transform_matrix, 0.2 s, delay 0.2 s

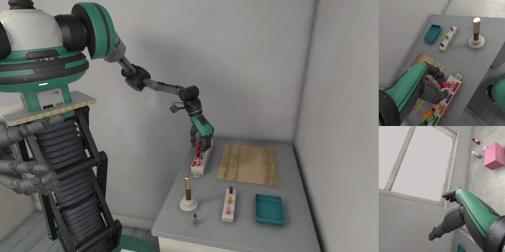R 535 -148 435, 59 79 17, 79 -53 -31, 96, tips 15 -12 123, 21 106 124, 4 106 125, -13 107 122, -28 104 102. L 334 401 115, -27 -2 -96, -96 -7 27, 22, tips 15 -28 124, 23 -66 125, 7 -65 126, -9 -40 65, -21 -39 59. Base. Camera 931 -231 610, -65 64 -42, 71 70 -4
right matrix: 0.150 0.794 0.590 0.535 -0.318 -0.526 0.789 -0.148 0.936 -0.305 0.174 0.435; gripper: 0.096; thumb: 0.015 -0.012 0.123; index: 0.021 0.106 0.124; middle: 0.004 0.106 0.125; ring: -0.013 0.107 0.122; little: -0.028 0.104 0.102
left matrix: 0.074 -0.959 -0.273 0.334 -0.997 -0.072 -0.019 0.401 -0.002 0.274 -0.962 0.115; gripper: 0.022; thumb: 0.015 -0.028 0.124; index: 0.023 -0.066 0.125; middle: 0.007 -0.065 0.126; ring: -0.009 -0.040 0.065; little: -0.021 -0.039 0.059
base: 0.000 0.000 0.000

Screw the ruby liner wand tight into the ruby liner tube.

right matrix: 0.149 0.794 0.590 0.535 -0.318 -0.526 0.789 -0.148 0.936 -0.305 0.174 0.435
left matrix: 0.065 -0.960 -0.274 0.334 -0.998 -0.063 -0.016 0.402 -0.002 0.274 -0.962 0.114; gripper: 0.017; thumb: 0.015 -0.032 0.125; index: 0.023 -0.061 0.125; middle: 0.007 -0.059 0.126; little: -0.021 -0.039 0.060
